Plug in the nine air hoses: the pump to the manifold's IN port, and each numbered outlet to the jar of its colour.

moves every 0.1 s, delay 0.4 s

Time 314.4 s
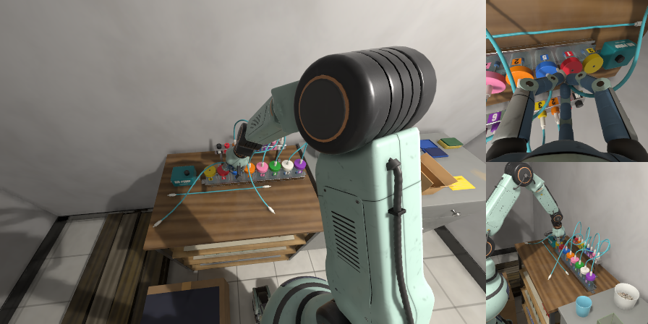C550 R484647368464589527420455540006t500485647i509502644m491502644e531528295 E494550

R490510508501504507500
R491510507501502505500
R493508505501501503500
R496505502
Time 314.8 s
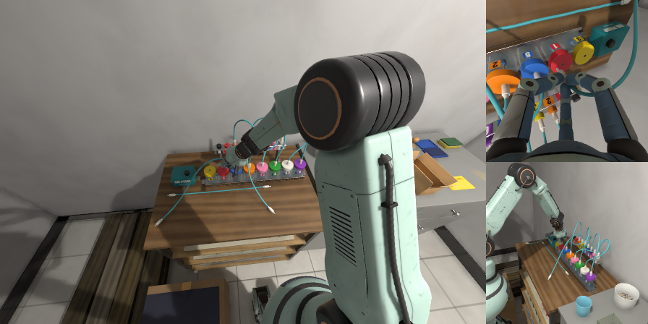C550 R480648371453582532430443543006t500485647i509502644m491502644e531531299 E494550

R499501501
hold
hold
hold
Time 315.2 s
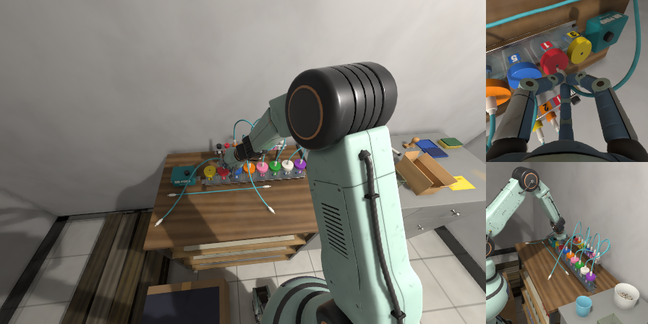C550 R477652374449579534435439545006t500485647i509502644m491502644e529534302 E494550

hold
hold
R499502500501500502500
R499505501502500504500
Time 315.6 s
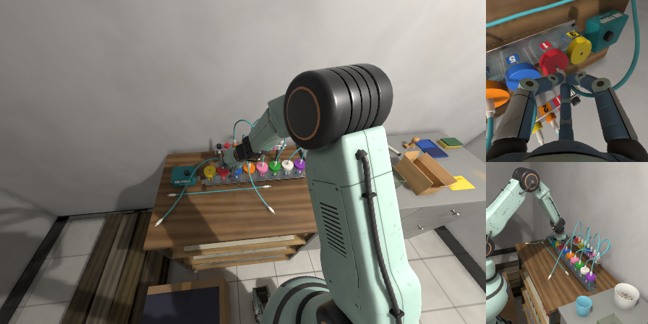C550 R477652374449579534435439545006t500485647i509502644m491502644e530534302 E494550

R500506501502500504500
R500505501502500503500
R500504502502500502500
R500503503
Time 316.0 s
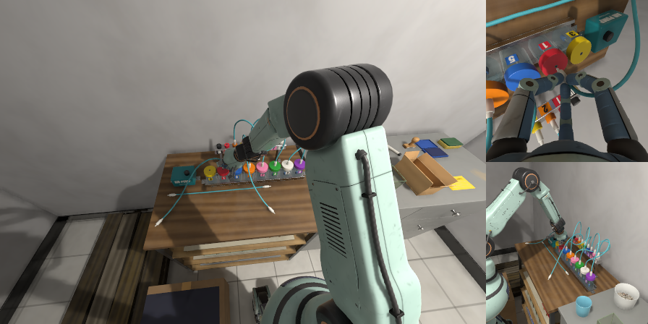C550 R476653374448578535436437544006t500485647i509502644m491502644e530535303 E494550

R499502503
R499502503
R499502502
R499502501
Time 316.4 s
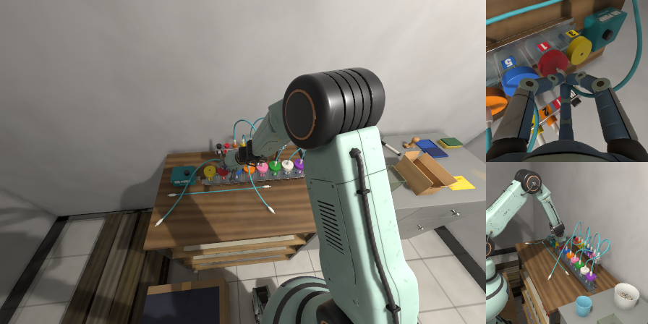C550 R476655374445574537439433542006t500485647i509502644m491502644e530537305 E494550

R500502501
R500503500
R500504499
R500505499
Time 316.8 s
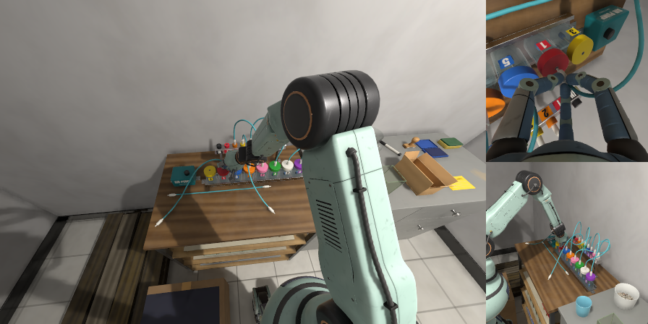C550 R476656376444574537439433542006t500485647i509502644m491502644e529538306 E494550

hold
hold
hold
hold
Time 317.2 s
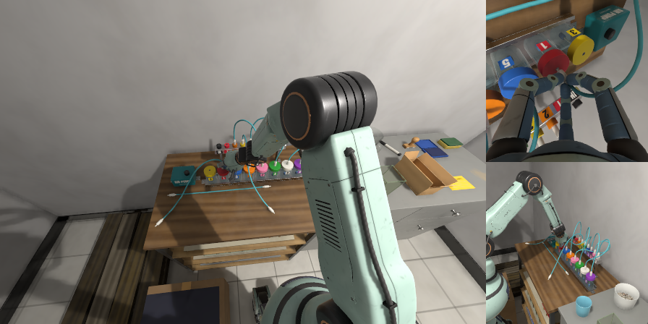C550 R476656376444574537439433542006t500486647i509502644m491502644e529538306 E494550

R500507500
R500510500
R500511500
R501512500
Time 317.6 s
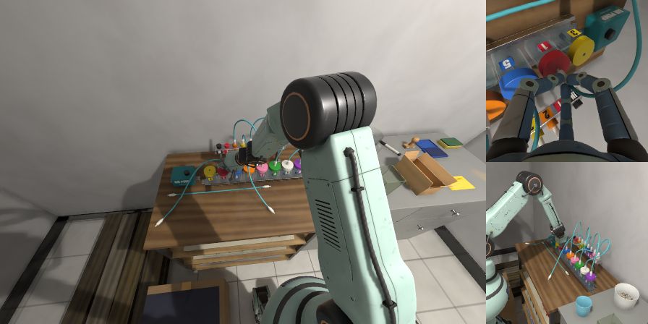C550 R476657376444574537439433542006t500486647i509503644m491503644e529538307 E494550

R502513499i487494493m513494493
R501514499i487494493m513494493
R501513499
R501510499
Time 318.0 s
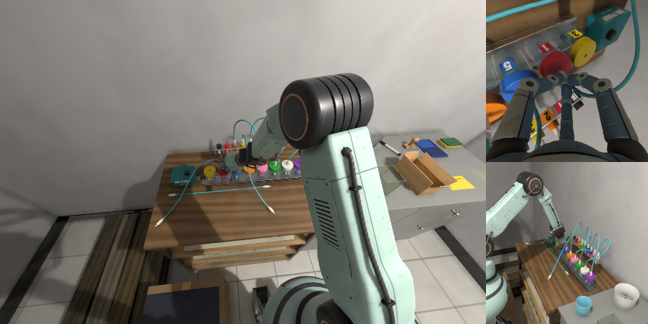C550 R476658376444574538439432542008t500486647i509506644m491506644e529539308 E494550

hold
R501509499
R502509499
hold
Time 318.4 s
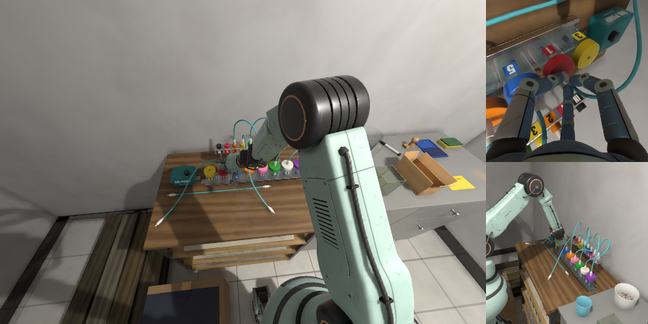C550 R476660375444573538439432542010t500486647i509508644m491509644e529540309 E494550

R501508499
R501507499
R499503500
R498499501
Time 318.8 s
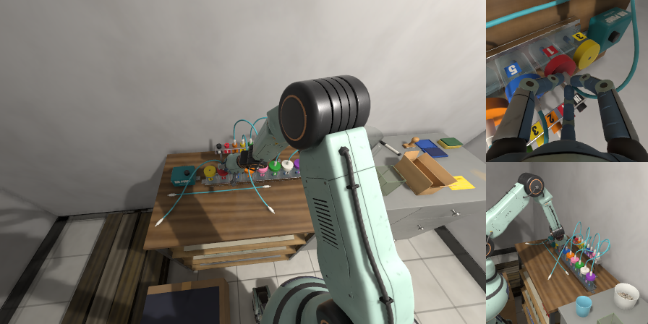C550 R477660375444573538439432541011t500486647i509510645m491510645e529540309 E494550

R498497502
R498495501i487494493m513494493
Ri487497494m513497494
hold
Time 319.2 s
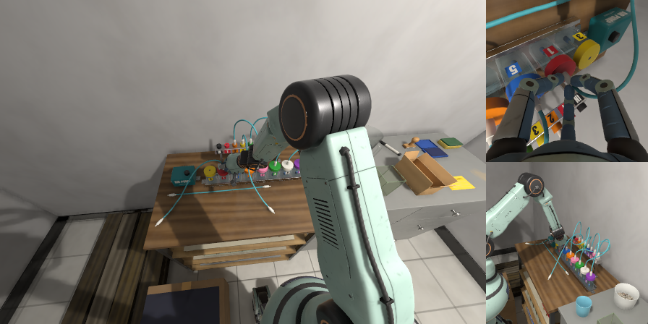C550 R477659375444574537439433542009t500486647i509507644m491507645e529539308 E494550

Ri486498493m512500494
Ri485497492
Rt500494500i503505501m493506502
Rt500492500i512510502m488509502
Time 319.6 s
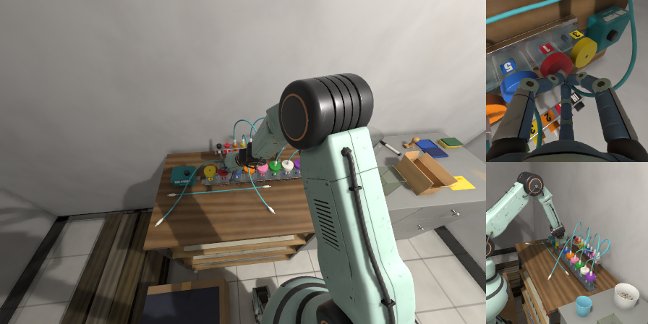C550 R476658375445574537439433542006t500486647i509503644m491503645e529539307 E494550

Rt500494500i513511502m488510502
Ri509506502m493505501
Ri502501501m499500500
Ri498498500m502498500
R501500500
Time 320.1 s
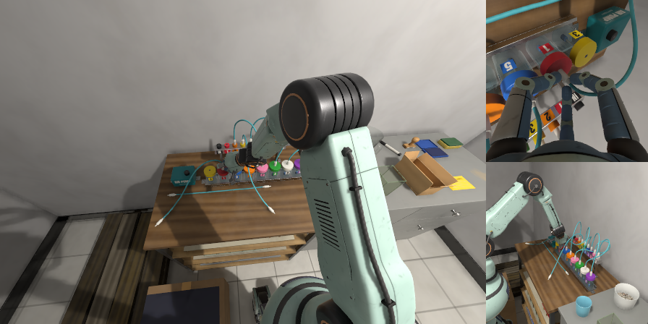C550 R476658375444574537439433542029t500479647i519512646m480512646e529539307 E494550

R505496497
R510490493
R516483489499501500500
R518479485498501500500
R513477482496503500500
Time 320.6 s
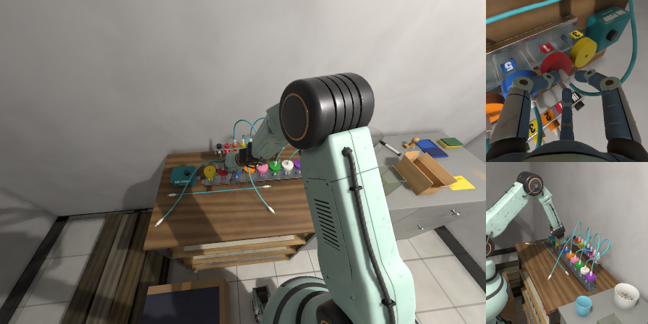C550 R476658375444574537439433542027t500479647i519511647m481511647e530538306 E494550

R504478481493505501500
R490484479489508502500
R478491478486511503500
R470499478483511505500
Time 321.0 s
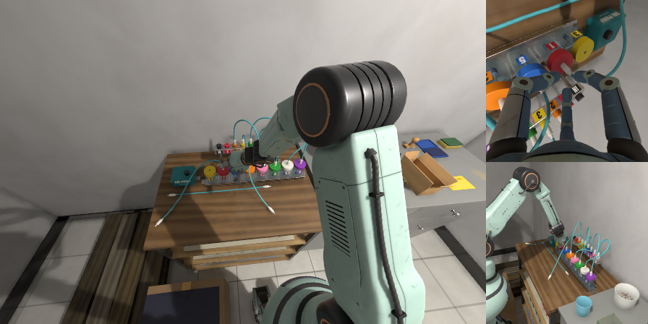C550 R483650370445575537440434545027t500479647i518511647m481510647e534530299 E494550

R466504479481511506500
R466507480480511505500
R468508480479510505500
R469509481479510504500
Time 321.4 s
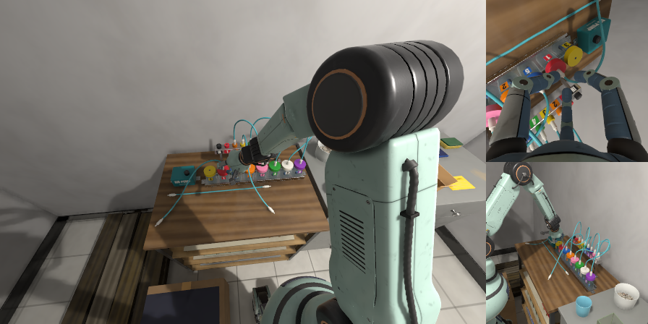C550 R476644359446579529452443566027t500479647i518511647m481510647e532525292 E494550

R468509482478510503500
R467509481476510502500
R467509480475510500500
R465508480475510498500
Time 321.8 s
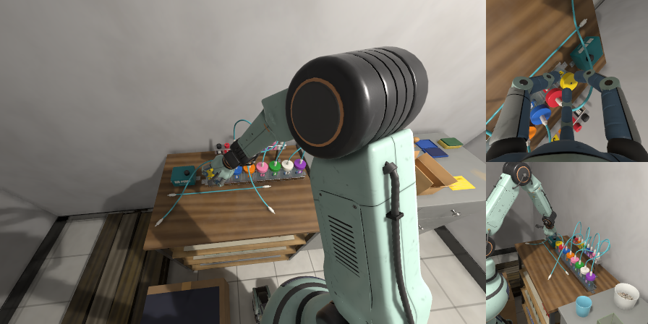C550 R461647350444582513467464587027t500479647i518511647m481510647e525529294 E494550

R464508480474511496500
R463508481474511494500
R461508483474512492500
R461508486474512490500
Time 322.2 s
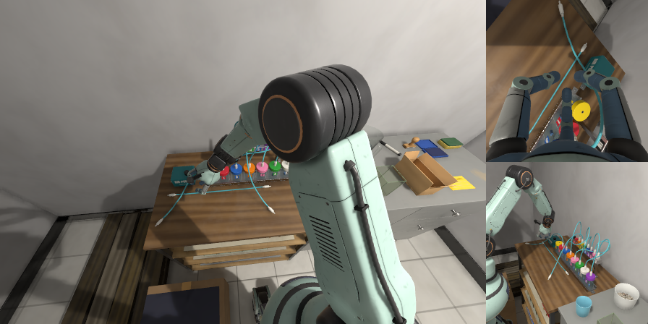C550 R448651341445583494479494598027t500479647i518511647m481510647e516536298 E494550

R463509489474513489500
R465513494474514487500
R467517499475514486500
R472525502478513488500
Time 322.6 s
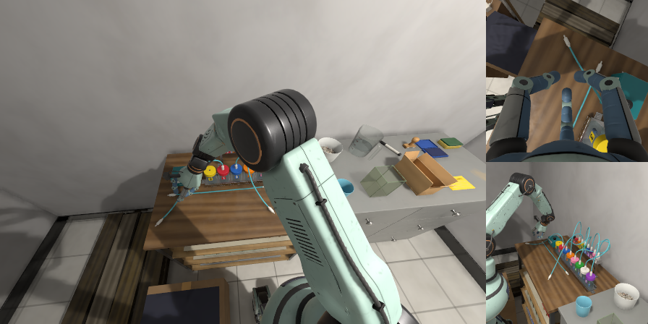C550 R430655332452581467501538593027t500479647i518511647m481510647e505548302 E494550

R479531503481512490500
R486529501487509493500
R491523498493506497500
R495512498497503500500
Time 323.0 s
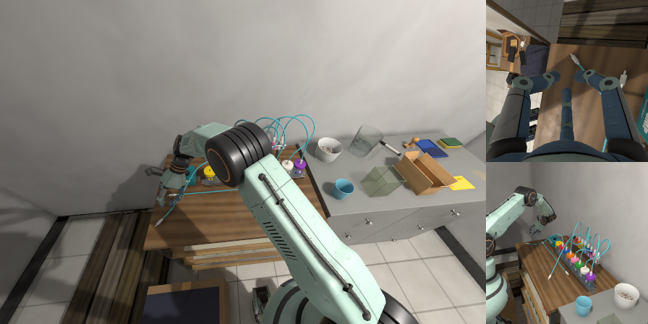C550 R416663330460574447528565570027t500479647i518511647m481510647e493572309 E494550

hold
hold
R500500500
R499502499t500501500i499499500m501500500
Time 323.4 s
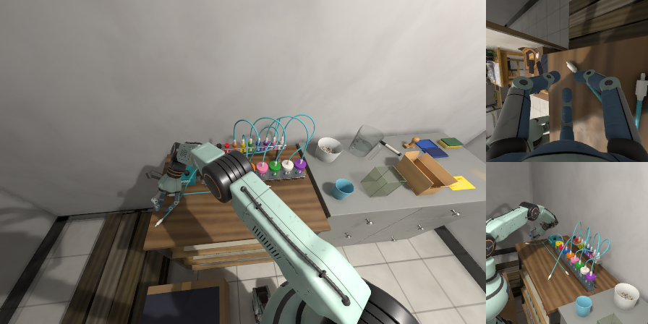C550 R411672329460569440539572557027t500479647i518511647m481510647e490588311 E494550

R497507495501499499500t500507497i491495496m509495496
R494513491t500501500i499499500m501499500
R492519488501499499500t500509497i489494495m511494495
R492523488501498499500t500498501i501501501m499501501
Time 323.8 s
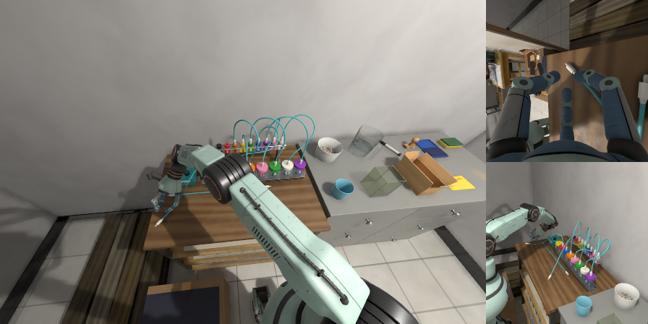C550 R411673329459569441539572557026t500479647i518511647m482510647e490588311 E494550

R494522490i503502502m497502502
R496517494501500500500t500495502
R498511497
R499507498
